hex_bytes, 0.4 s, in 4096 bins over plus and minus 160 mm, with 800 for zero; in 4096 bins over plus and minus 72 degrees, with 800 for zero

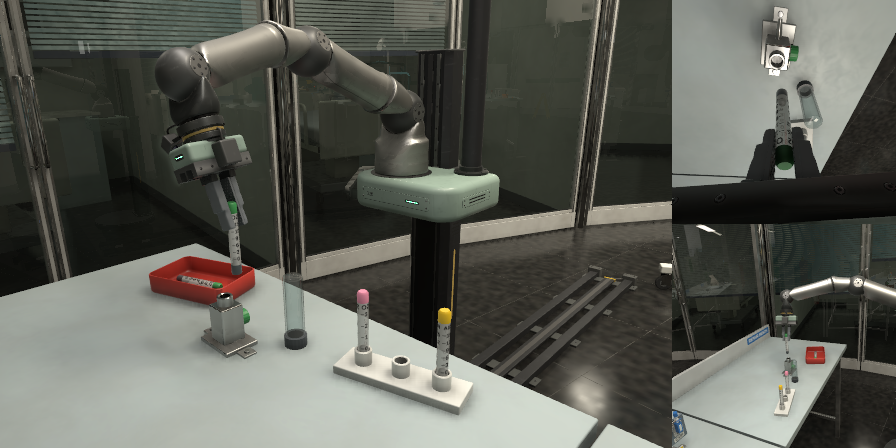R -160 210 717, 29 94 -19, 55 0 84, 16. Camera 425, -1 29 96, 100 3 0

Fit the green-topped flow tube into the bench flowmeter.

99B7D58D77ED7FA7CCE75
